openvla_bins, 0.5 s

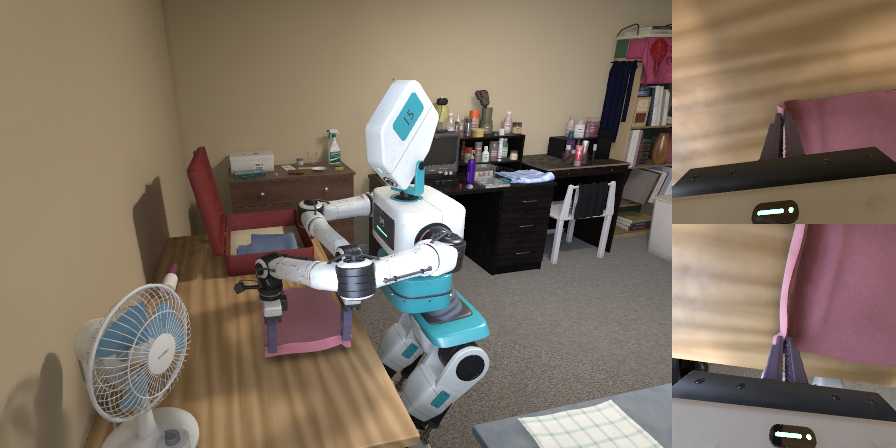R 28 334 1267, -3 95 32, -23 -32 92, 5. L -184 357 1223, -2 95 32, -23 -32 92, 5. Base. Camera 783, -2 -94 -34

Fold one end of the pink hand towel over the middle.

122 98 142 127 128 128 10 123 97 143 127 130 134 10 128 128 128
